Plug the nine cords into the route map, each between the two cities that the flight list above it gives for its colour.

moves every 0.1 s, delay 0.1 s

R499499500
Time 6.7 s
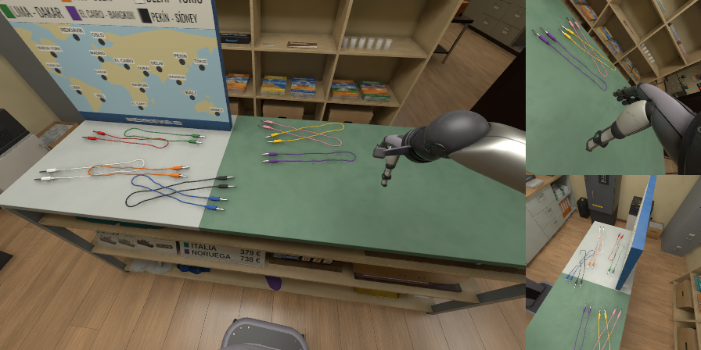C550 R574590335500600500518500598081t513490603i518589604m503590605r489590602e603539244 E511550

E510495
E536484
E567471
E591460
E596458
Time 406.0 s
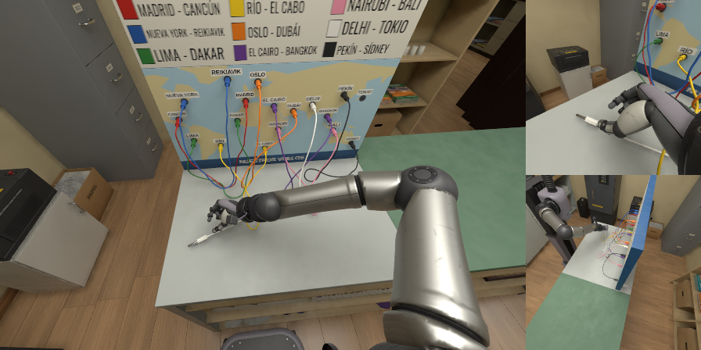C548 R466633322441572465449500586015t512520604i513558605m505537562r491534555e571569304 E494549

hold
R498504499
hold
hold
hold
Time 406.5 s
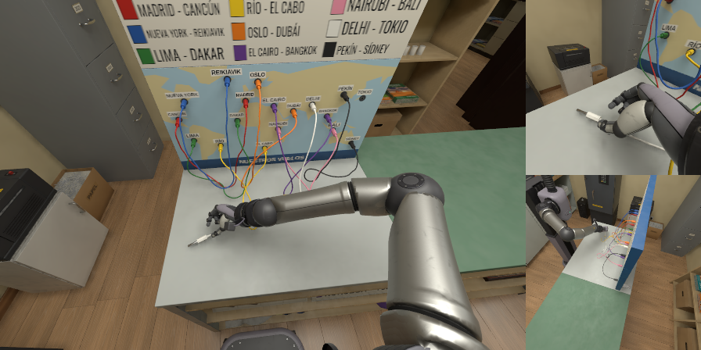C548 R465637321441573465449500586015t512520604i513558605m505537562r491534555e570574305 E494549

R493502497500501501500
R486505495
R482511494499501501500
R481515494
R485519495
R490521496500501501500e494530497
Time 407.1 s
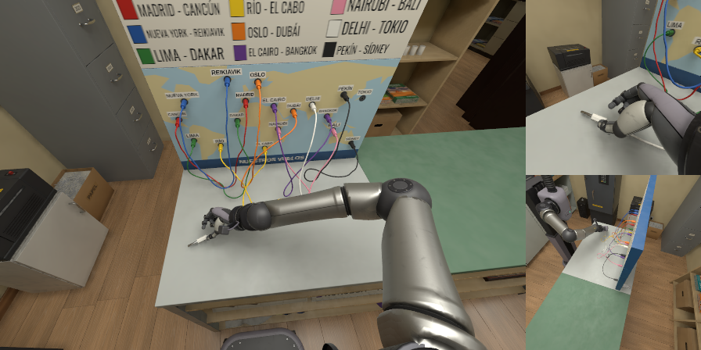C548 R461640320440572465449500586015t512520604i513558605m505537562r491534555e567580305 E494549

R495520498t500505499i500496499e499528495
R497517498t500502500i499498500e501525494
R499511499t500505499i500496499m500500499e501515496
Rt501509498i501491498m500500497r500500498e501509497
Rt500501500i500498500m499500500r500499500
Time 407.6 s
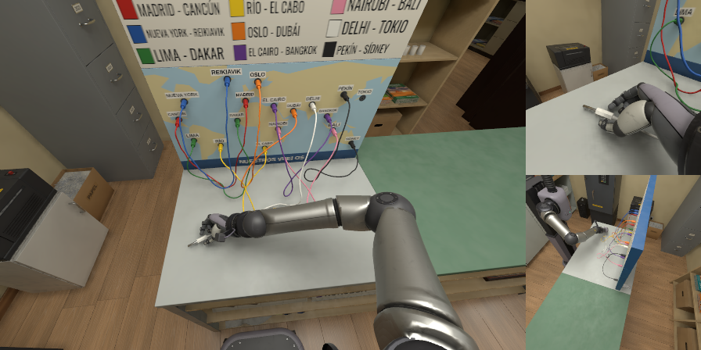C548 R458647319440572465450500587011t512523604i513556605m505537562r491534555e566589304 E494549

Rt501504499i501496499m500500499r500500499
Rt500505499i501494499m500500497r500500498
Rt500502500i500498500m500500497
Rt500503500i500498500m500500497r500500498
Rt500504499i500496499m500500497r500500498
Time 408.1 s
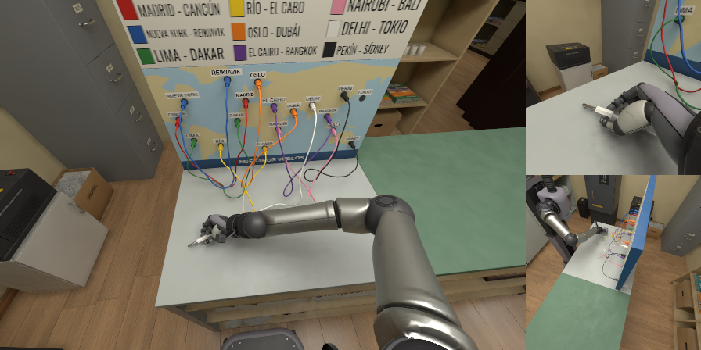C548 R458647319439572465450500587004t513527603i514551604m505537558r491534552e566590304 E494549

Rr500500498
Rt500505499i501495499m500500497r500500498
Ri501494499r500501498
Rm500501498r500501498
R499499499t500507498i501492497r500501498
R500496496t500509498i501491497m500501499
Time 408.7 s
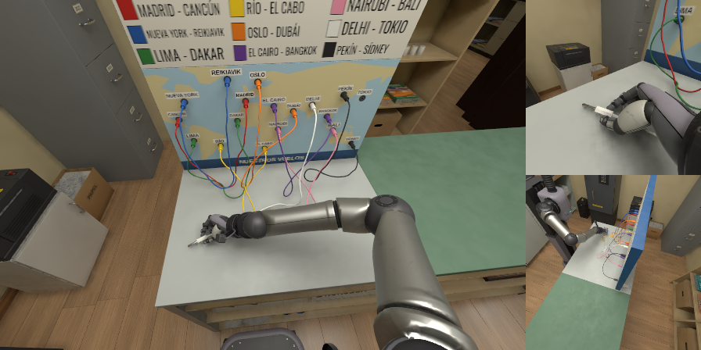C548 R458647319439572465450500587004t514528604i513551605m505537554r491535549e566590304 E494549

R503491492t500510497i501490496r500501499
R509483485t501511497r500501499
R517476478t501512496i502489496
R529472469
R541472464
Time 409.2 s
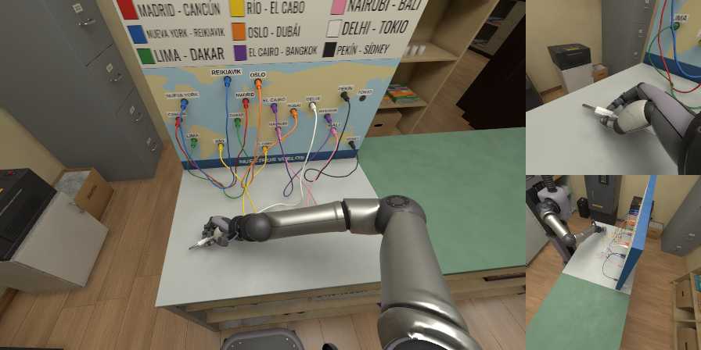C548 R461643315439572465450500587004t513528604i513550604m505538553r491536547e570589302 E494549

R553475464t501513496i502488496
R561480467i502487496
R566484472
R568487478i502487495
R562489486499499500500
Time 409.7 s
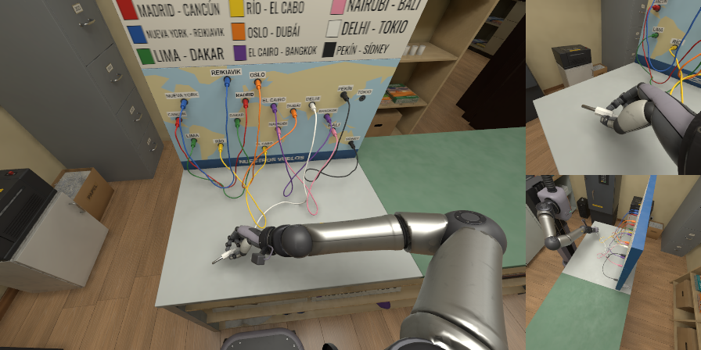C548 R484634302440572466450499587003t513529604i513551605m505538553r491536547e591582289 E494549

R554490493
R548491499
R543492504500500500500e521479457
R540492508t502513495
R537492509
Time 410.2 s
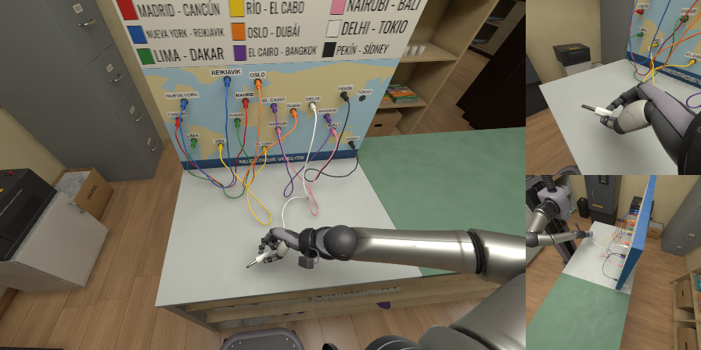C548 R505631300440572465450500586003t513528604i513550605m505538553r491536547e605569270 E494549

R537491509500500501500
R543486513499502502500
R551480519498505503500
R556473525495512505500
R558468528493519507500
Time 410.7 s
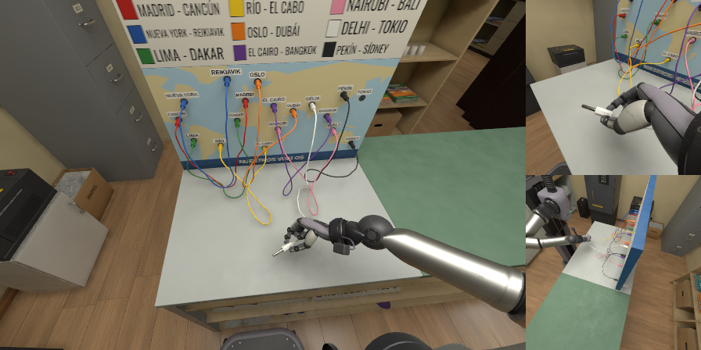C548 R522625306438571467453500588003t513528603i513550605m505538553r491536547e611578250 E494549

R556464530490524508500
R554461532489526508500
R552459533488527507500
R550458534488528508500
R548457535487528507500
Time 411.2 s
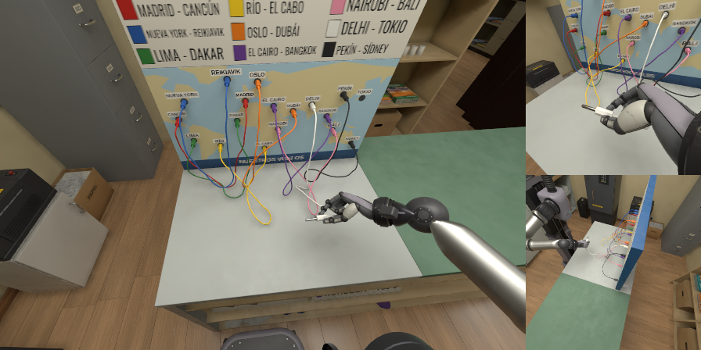C548 R544611318422560481483510598003t513528603i513550605m505538553r491536547e610587235 E494549

R546456535487528507500
R545455536486529507500
R544455537486529507500
R543454538485529506500t503513496
R542454538485530505500
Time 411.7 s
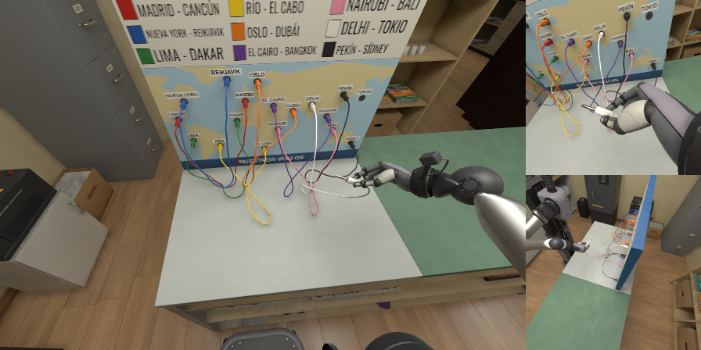C548 R560595332414551500516526595003t513529603i513550605m505538553r491536547e610583237 E494549

R541455540484531504500
R540456541484532502500
R538458542484532500500
R535461542485533498500
R530468543487533495500
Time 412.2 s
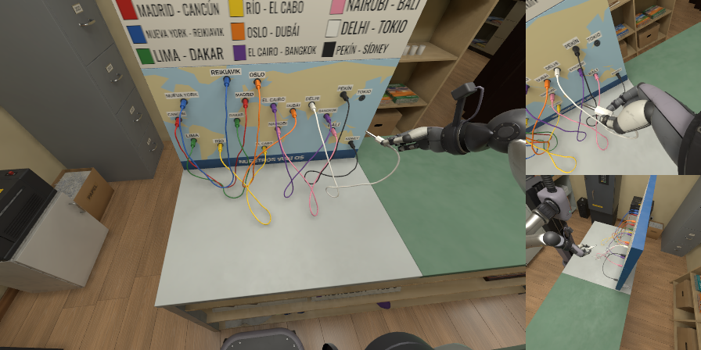C548 R579577350418550527553548570003t514528604i513550605m505538553r491536547e611573249 E494549

R525476543489534491500
R517488542493533487500
R509500542496532483500
R499513544501531481500
R491523546504530480500
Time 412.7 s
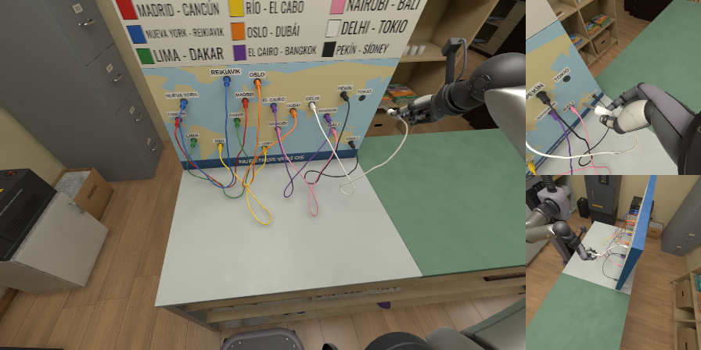C548 R588571367444564552583545534003t514528604i513550605m505538553r491536547e606560265 E494549

R487526547505525483500
R486524546505520487500
R489518540504512492500
R492512532503506495500
R496507520
